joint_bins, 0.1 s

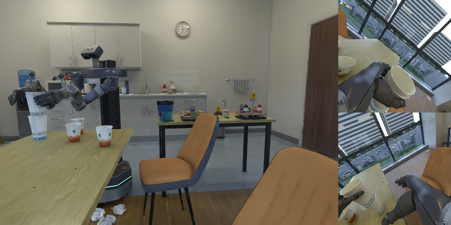R joints 6 63 -42 68 42 -51 70, 683 82 963, 15 84 -51, 98 -18 -1, 96, tips 15 -12 123, 21 106 124, 4 106 125, -13 107 122, -28 104 102. L joints -30 60 64 84 -10 -43 37, 727 275 973, 86 -43 -26, -45 -89 0, 77, tips 15 -1 125, 21 -93 126, 4 -92 125, -12 -91 122, -27 -89 109. Torso joints 440. Base. Camera 1344 1377 1022, -89 -44 -13, -44 90 -1

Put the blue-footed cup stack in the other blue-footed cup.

128 128 128 128 128 128 128 255 128 128 128 128 128 128 128 128 128 128 128 128 128 128 128 128 123 129 126 134 133 126 165 128 128 128 128 128 128 128 128 128 128 128 128 128 128 128 128 128 128 128
